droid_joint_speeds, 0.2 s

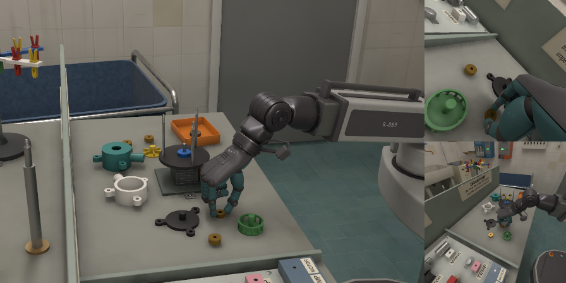R joints -23 102 25 -2 -65 3, 602 250 14, 0 0 -100, 94 35 0, 2, tips 15 32 121, 16 64 122, 6 34 83, -9 30 75, -17 31 66. Torso joints 474. Base. Camera 734 1309 667, -9 -90 -42, -100 8 4

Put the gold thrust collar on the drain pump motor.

[0.00, 0.00, 0.000, 0.00, 0.00, 0.00, 1.00, 0.000, 0.000, 0.000, 0.000, 0.000, 0.000, 0.000, -0.004, -0.006, 0.000, -0.001, -0.006, 0.003, -0.003, -0.007, 0.000, 0.000, 0.000, 0.00]
